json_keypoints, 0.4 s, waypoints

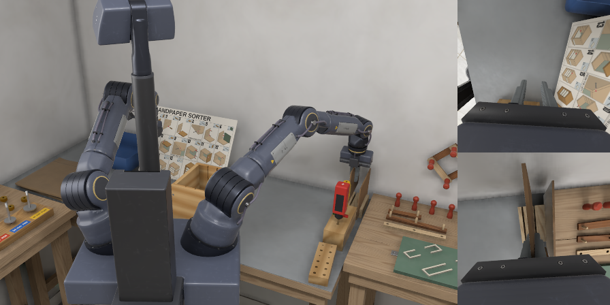R 504 -666 139, 13 -5 -99, -42 -91 -1, 4. L 634 121 176, -1 0 -100, 92 -40 -1, 30. Base. Camera -1112 -225 1019, 90 2 -43, 2 -100 0
{"right": {"points": [488.2, -660.2, 258.1, 508.8, -655.6, 139.4, 498.9, -676.9, 139.1]}, "left": {"points": [634.3, 120.5, 296.3, 656.4, 110.7, 176.2, 610.7, 130.8, 176.5]}, "base": [0.0, 0.0, 0.000]}

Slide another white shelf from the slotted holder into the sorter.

{"right": {"points": [482.3, -562.5, 347.5, 502.2, -559.7, 228.8, 493.8, -577.8, 228.6]}, "left": {"points": [634.2, 120.8, 296.3, 656.3, 110.9, 176.2, 610.7, 131.1, 176.5]}, "base": [0.0, 0.1, 0.000]}
